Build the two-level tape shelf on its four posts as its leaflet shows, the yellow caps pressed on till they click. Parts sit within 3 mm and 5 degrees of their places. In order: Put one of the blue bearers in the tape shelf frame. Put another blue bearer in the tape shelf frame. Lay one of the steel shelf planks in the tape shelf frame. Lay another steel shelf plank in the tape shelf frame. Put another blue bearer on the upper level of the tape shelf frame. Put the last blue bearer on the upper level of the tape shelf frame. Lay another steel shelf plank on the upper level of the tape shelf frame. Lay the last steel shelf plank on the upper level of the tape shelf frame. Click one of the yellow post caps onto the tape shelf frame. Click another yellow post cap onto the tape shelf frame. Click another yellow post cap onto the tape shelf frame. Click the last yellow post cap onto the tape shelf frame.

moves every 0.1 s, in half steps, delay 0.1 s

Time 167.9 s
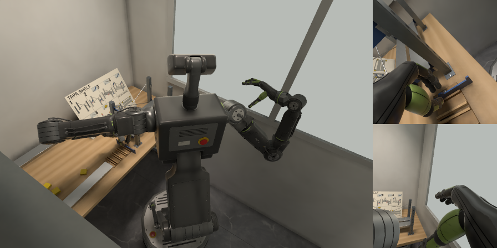C543 R588654470427564525475442577096t515488623i521606624m504606625r487607622l472604602e628713433 L429756470500600500449501414015t515469624i523438625m507438625r490460566l478461559e385663398

L500510502
L500510502
L500510502
L500510502
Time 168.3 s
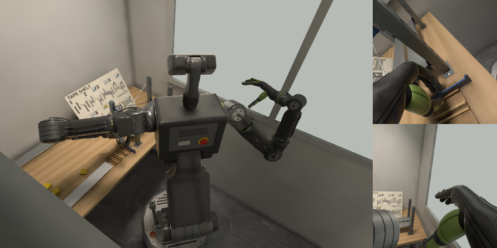C543 R588654470427564525475442577096t515488623i521606624m504606625r487607622l472604602e628713433 L429759470500600500449501414015t515469624i523438625m507438625r490460566l478461559e385664400

L500510500
L500510500
L500510502
L500506502
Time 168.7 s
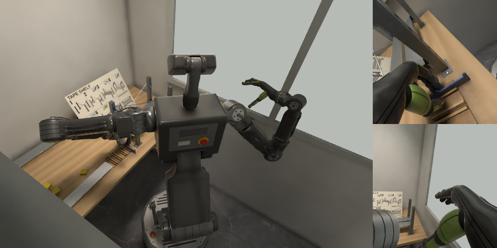C543 R588654470427564525475442577096t515488623i521606624m504606625r487607622l472604602e628713433 L429762470500600500449500414015t515469624i523438625m507438625r490460566l478461559e384665402

hold
hold
Lt500496500i500505500m500505500
hold
Lt500496500i500505500m500505500
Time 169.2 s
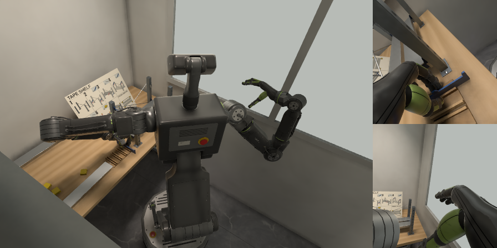C543 R588654470427564525475442577096t515488623i521606624m504606625r487607622l472604602e628713433 L429762470500600500449500414014t515468624i524439625m507439625r490460566l478461559e384665402

Lt500496500i500505500m500505500
Lt500496500i500505500m500505500
Lt500496500i500506500m500505500
Lt500498500m500501499
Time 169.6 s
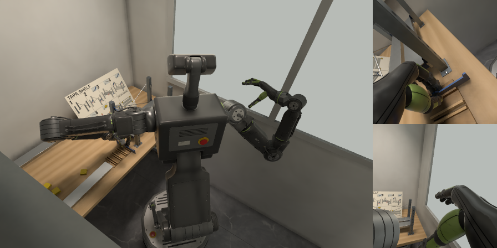C543 R588654470427564525475442577096t515488623i521606624m504606625r487607622l472604602e628713433 L429762470500600500449501414002t515463624i524446626m507446626r490460566l478461559e384665402

Lt501495498i499503498m499503498
L498498500t501489496i498504497m499505497r500500497l501500498
L498490502t502485494i498506496m499506497
L500476502t502487495r500500497l501500497
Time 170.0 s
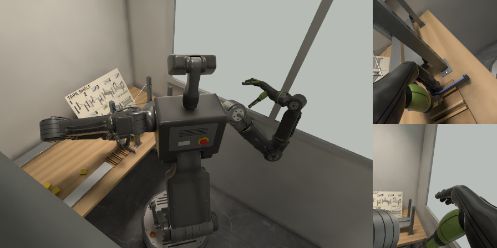C543 R588654471427564525475442577096t515488623i521606624m504606625r487607622l472604602e628713433 L429762470500600500449500414000t515462624i524447626m506447625r490460565l479461559e384665402

L500460502m500507497r500500497
L500452500r500500497l501500498
L502458500i498507498r500500497l500500498e508492471
L502472502t501488496r500500497l500500498e505498480
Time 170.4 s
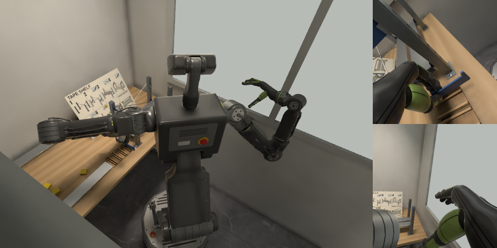C543 R588654470427564525475442577096t515488623i521606624m504606625r487607622l472604602e628713433 L429755470500600500449501414000t515461623i524447625m507447625r490460562l479461556e385662397

hold
L500496502r500499497l500499498
hold
hold
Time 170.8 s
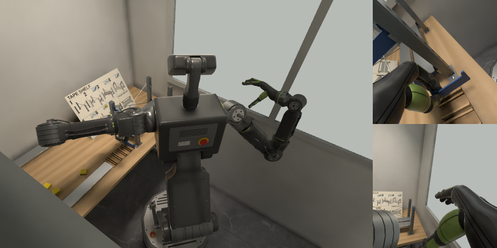C543 R588654470427564525475442577096t515488623i521606624m504606625r487607622l472604602e628713434 L429751470500600500449501414000t515461624i523447625m507448625r490460558l479460553e386662394

L494488504i499507497r499499499l500499499
L488474505
L473456510500498502500
L457438515r500498499l500499499
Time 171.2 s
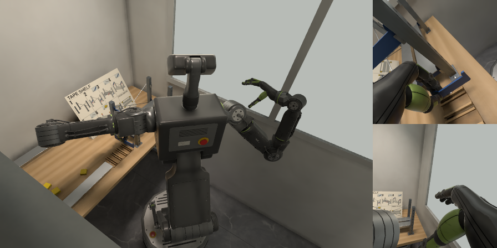C543 R588654470427564525475442577096t515488623i521606624m504606625r487607622l472604602e628713434 L427747470500600500449500414000t515461624i524448625m507448625r490459557l478459552e388660391

L446426520500498500500e517496463
L442420522500496500500
L440414524
L442414524500498500500
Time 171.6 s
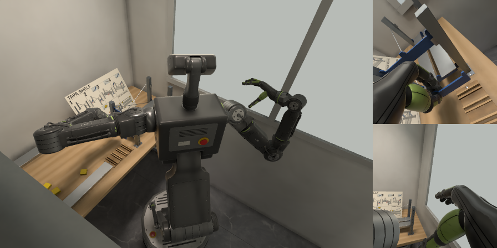C543 R588654470427564525475441577096t515488623i521606624m504606625r487607622l472604602e628713433 L417733474500600501451501413000t515461624i524448625m507448625r490457556l478458551e390659385

L448414530500496500500
L457414537500496500500
L474412548500496500500
L492414558500496500500
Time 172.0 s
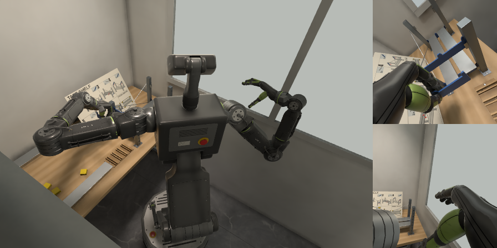C543 R588654470427564525475441577096t515488623i521606624m504606625r487607622l472604602e628713434 L406714480500600502452501412000t515461624i524448625m507448625r490457556l478458551e390660385

L515422567500494500500
L535432573502494500500
L551446574502494500500
L563456575502494500500
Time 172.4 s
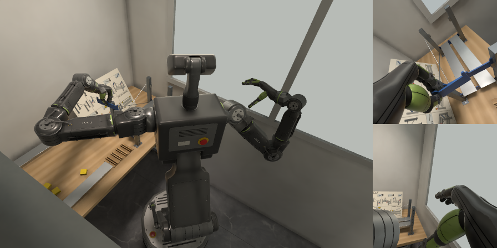C543 R588654470427564525475442577096t515488623i521606624m504606625r487607622l472604602e628713434 L408696493500600502456502410000t515461624i524448625m507448625r490457556l478458551e385661399

L569466575502494502500
Re498500500 L569474575502494502500e494490602
L570480578502494500500
L570488580502494500500
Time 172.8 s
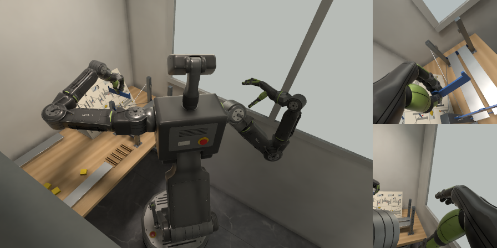C543 R588654471427564525475442577096t515488623i521606624m504606625r487607622l472604602e628713433 L424688512499600503460503408000t515461624i524448625m507448625r490457556l478458551e382660427

L570498578502492500500
L568506577502492500500
L566514577504492498500e527496588
L564522577504492498500
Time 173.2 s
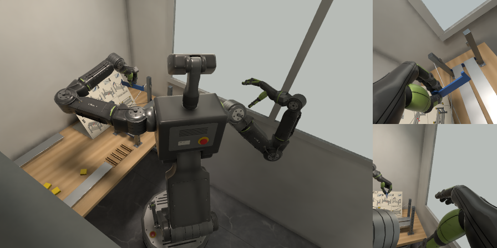C543 R588654471427564525475442577096t515488623i521606624m504606625r487607622l472604602e628713433 L438688527499600503465503406000t515461624i524448625m507448625r490457556l478458551e386659444

L563524575504492500500
L565528575504492500500
L565528575504492500500
L565526575504490500500
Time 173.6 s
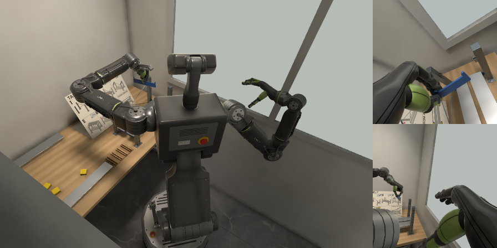C543 R588654471427564525475442577096t515488623i521606624m504606625r487607622l472604602e628713433 L453693545499600505471505404000t515461624i524448625m507448625r490457556l478458551e395660463

L565524573504488500500e563504573
L563526569504488500500e565504565
L546534550504490500500e551512546
L526544526502494500500e532522526
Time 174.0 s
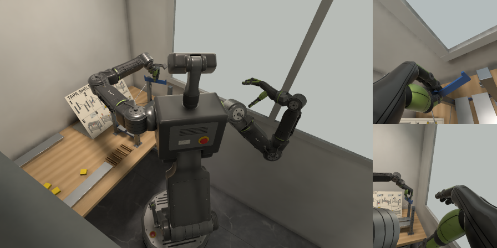C543 R588654471427564525475442577096t515488623i521606624m504606625r487607622l472604602e628713433 L468699561499600507479507402000t515461624i524448625m507448625r490457556l478458551e409661480

L507538509e511518509
L498530500
L496516498
hold
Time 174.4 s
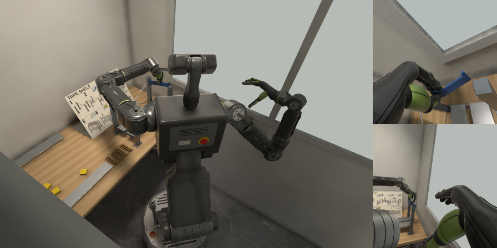C543 R588654471427564525475442577096t515488623i521606624m504606625r487607622l472604602e628713434 L471708565498600507482507402000t515461624i524448625m507448625r490457556l478458551e413665483

hold
hold
hold
hold
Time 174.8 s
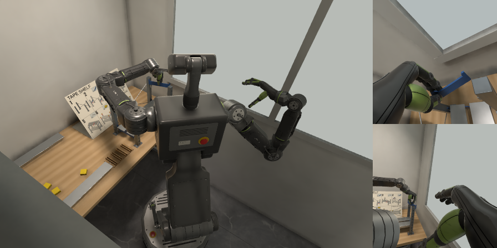C543 R588655471427564525475442577096t515488623i521606624m504606625r487607622l472604602e628713434 L471708565498600508481507402000t515461624i524448625m507447625r490457556l478458551e413665483

L496496496i499505498
L497496492
hold
hold
hold
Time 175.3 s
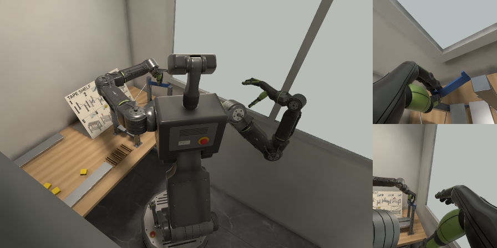C543 R588654471427564525475442577096t515488623i521606624m504606625r487607622l472604602e628713434 L471708565498600508481507402000t515461624i524447625m507447625r490457556l478458551e412665483

L498498498500502500500
L498498498500506500500
L496500496502510500500
L496500496502514500500
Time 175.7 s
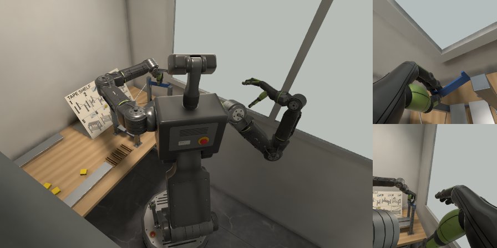C543 R588655471427564525475442577096t515488623i521606624m504606625r487607622l472604602e628713434 L471709565499600508477508403000t515461624i524447625m507447625r490457556l478458551e412666482

L498500496500520500500
L500502496500522498500
L500502496502522498500
L498502496502524500500
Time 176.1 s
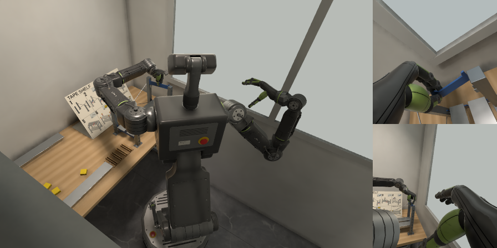C543 R588654471427564525475442577096t515488623i521606624m504606625r487607622l472604602e628713434 L471709564500600509464508407000t515461624i524447625m507447625r490457556l478458551e411667481

L498500498500522500500
L498500498500518500500
L500500496502512500500
L498500496500506500500
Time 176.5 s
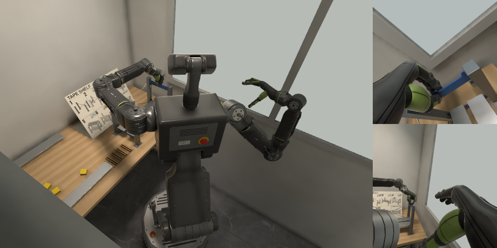C543 R588654471427564525475442577096t515488623i521606624m504606625r487607622l472604602e628713434 L471710564501600509450509414000t515461624i524447625m507447625r490457556l478458551e410668480

L498498496500504500500
Lt502488496i498506498m498507496
hold
hold
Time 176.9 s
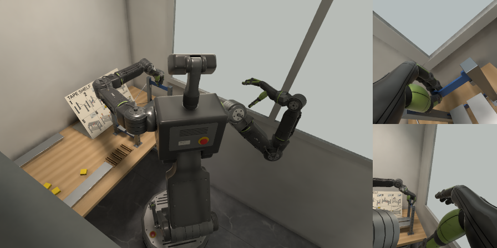C543 R588654471427564525475442577096t515488623i521606624m504606625r487607622l472604602e628713434 L471710564501600509448509415000t515461624i524447626m506448625r490457556l478458551e410668480

L500500498
L500504500500500498500
L500508500
L500508498
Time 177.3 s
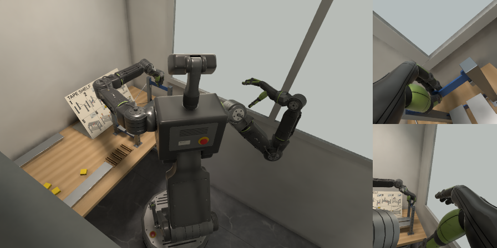C543 R588654471427564525475442577096t515488623i521606624m504606625r487607622l472604602e628713434 L472712564502600509448509415000t515461624i524447626m505448625r490457556l478458551e410669480

L500508496
L498508496
L498512496
L498516498
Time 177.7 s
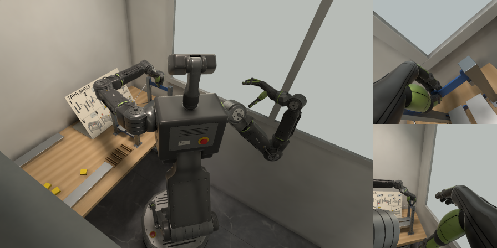C543 R588654471427564525475442577096t515488623i521606624m504606625r487607622l472604602e628713434 L472713564502599510448510415000t515461624i523447626m505448625r490457556l478458551e410670480

L498498500500500500500
L498496498
hold
hold
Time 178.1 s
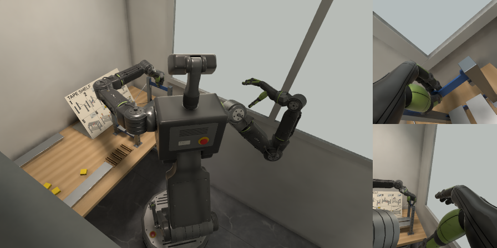C543 R588655471427564525475442577096t515488623i521606624m504606625r487607622l472604602e628713434 L472712565502599510448510415000t515461624i523447626m505448625r490457556l478458551e410670480

Lt501488496i499507497m501506498
hold
L498498498498500500500
L498496496
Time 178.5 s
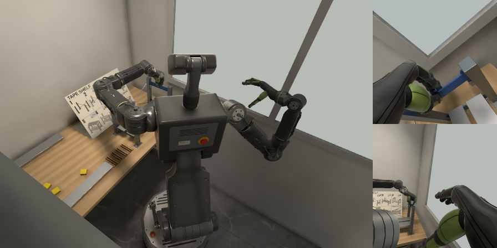C543 R588654471427564525475442577096t515488623i521606624m504606625r487607622l472604602e628713434 L472712565502599510448510415000t515461624i524447625m507448625r490457556l478458551e410670480

L498492496
L498488498
L498486498
hold
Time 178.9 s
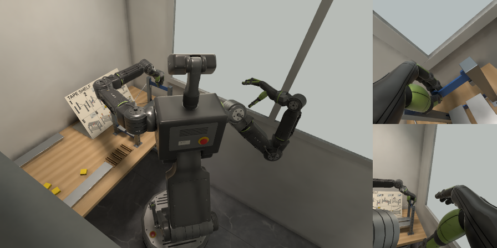C543 R588654471427564525475442577096t515488623i521606624m504606625r487607622l472604602e628713434 L472711564502600509448509415000t515461624i524448625m507448625r490457556l478458551e410669480

hold
L500496498
hold
hold
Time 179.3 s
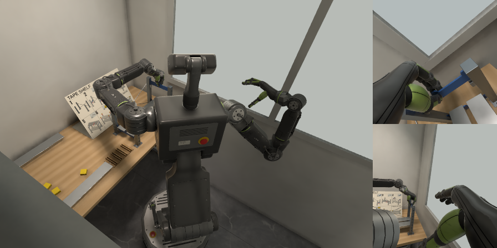C543 R588654471427564525475442577096t515488623i521606624m504606625r487607622l472604602e628713434 L472711564502600509448509415000t515461624i524448625m507448625r490457556l478458551e410669480

L498496496
L498498496
L498502496502502500500
L498508498502504500500
L498510498
L500510496
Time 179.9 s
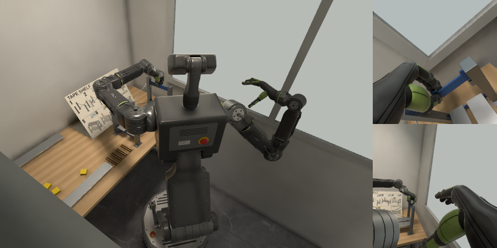C543 R588654471427564525475442577096t515488623i521606624m504606625r487607622l472604602e628713434 L472712564502599510447510416000t515461624i524448625m507448625r490457556l478458551e410670480

L500508496
L500508496
L500510496
L500510496
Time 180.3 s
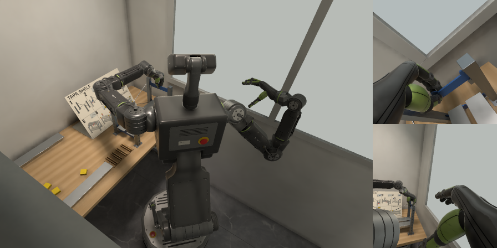C543 R588654471427564525475442577096t515488623i521606624m504606625r487607622l472604602e628713434 L472714564502599510447509416000t515461624i524448625m507448626r490457556l478458551e410671480

L500510496
L500508498
L500508498
hold
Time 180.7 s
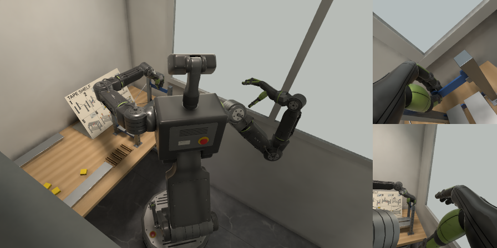C543 R588654471427564525475442577096t515488623i521606624m504606625r487607622l472604602e628713434 L472717564502599510447509416000t515461624i524448625m507448625r490457556l478458551e410672480

L498500496
hold
hold
Lt501492497i499504499m499504498
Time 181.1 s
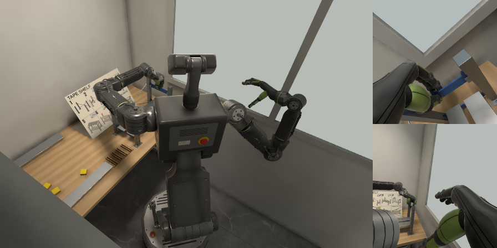C543 R588654471427564525475442577096t515488623i521606624m504606625r487607622l472604602e628713434 L472717564502599510447510416000t515461624i524447626m507448625r490457556l478458551e410673480

Lt500498500i500501500m500501500
Lt500502500i500499500m500498500
Lt500504500i500496500m500496500
Lt500507499i500491500m500491499r500500501l500500501
Lt500508500i500490500m500490500r500502504l500502504
Lt500504500i499494500m500493500r500501503l500501503
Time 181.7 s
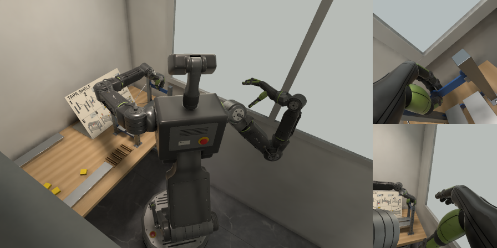C543 R588655471427564525475442577096t515488623i521606624m504606625r487607622l472604602e628713434 L472717564502600510447509416010t515466624i524442626m507442625r490457556l478458551e410673480

Lr500502506l501502505
Ll500500503
Lm500501500r500500504
Lr500500502l500500502
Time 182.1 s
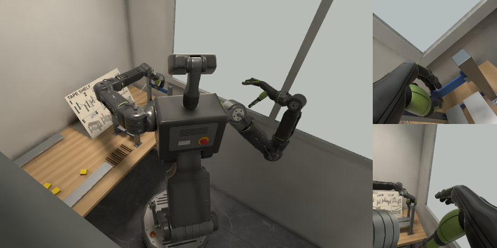C543 R588654471427564525475442577096t515488623i521606624m504606625r487607622l472604602e628713434 L472717564502599510447509416017t515469624i523437625m507437625r490460563l478460556e410673480

Lr500500502
Lr500500502
Lr500500502l501500501
hold
L498494498t500509501i500491500m500491500
L498484498t500521501i500479500m500479500l500501501
L496470498t500531500i500470500m500468500
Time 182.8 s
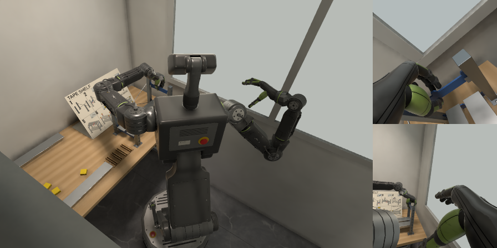C543 R588654471427564525475442577096t515488623i521606624m504606625r487607622l472604602e628713434 L472717564502599510447509416020t515471624i523436626m507436625r490459566l479460559e410673480

L492458493t501534499i500465499m499467501
L483450485t501524498m499475499
L458452467t500513498e462472467
L436458449m500495499
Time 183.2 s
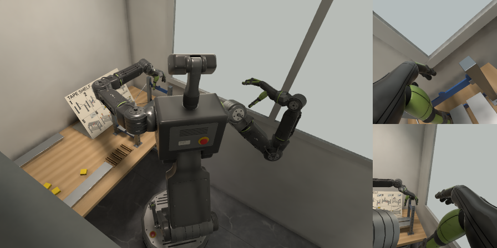C543 R588655471427564525475442577096t515488623i521606624m504606625r487607622l472604602e628713434 L470709563502599510447510416096t515508624i524396625m506398626r490460566l478461560e408669479

L424464438500498498500
L421468436
L419472434498496500500
L419476434
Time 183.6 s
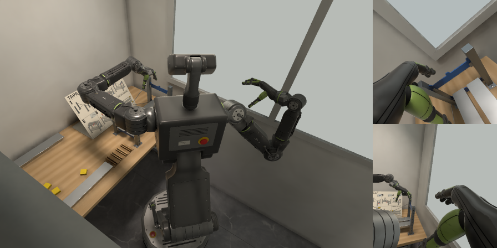C543 R588654471427564525475442577096t515488623i521606624m504606625r487607622l472604602e628713434 L455701551503599511448511415096t515512623i523396625m506393625r490460566l478461560e396665465

L419482434500496500500
L417486434498496500500
L417490432498494500500e469490409
L419494434498494500500
